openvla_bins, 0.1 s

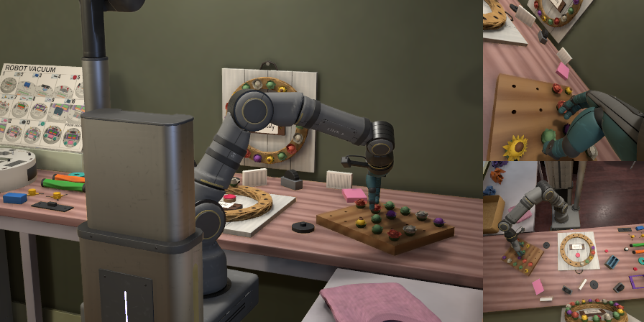R 330 103 1694, 0 97 25, 25 -24 94, 49, tips 13 8 105, 20 69 105, 5 70 106. Base. Camera 1381, 0 -97 -25

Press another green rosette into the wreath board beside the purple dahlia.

129 129 128 128 128 128 155 128 128 128 128 128 128 128 128 128 128 128 128
